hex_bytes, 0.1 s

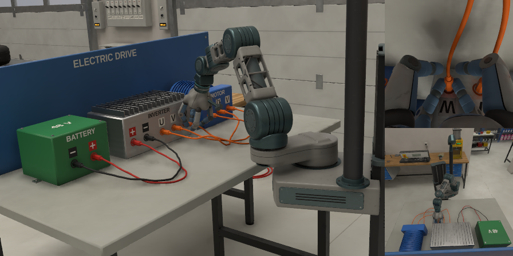R -33 524 1934, -26 92 30, -96 -24 -13, 27, tips 0 -26 154, 28 0 151, 0 19 157, -19 0 157. Base. Camera 1431, -2 27 96, 100 6 0

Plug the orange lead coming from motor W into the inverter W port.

7F2812802800800800ED0800800800800800800800800800800800800800800800
